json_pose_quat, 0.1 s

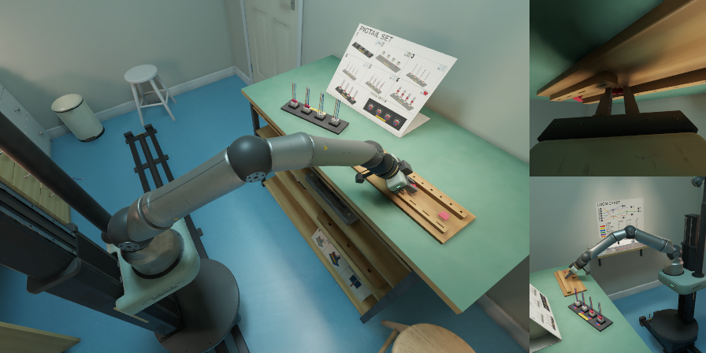R 825 -255 30, 63 -40 -66, 54 84 0, 20. Base. Camera 224 -467 697, 26 58 -77, 87 -49 -8
{"arm": {"position": [0.825, -0.255, 0.030], "rotation": [0.393, 0.254, 0.876, -0.116], "gripper": 0.020}, "base": [0.000, 0.000, 0.000]}

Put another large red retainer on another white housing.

{"arm": {"position": [0.817, -0.249, 0.052], "rotation": [0.390, 0.259, 0.877, -0.105], "gripper": 0.000}}
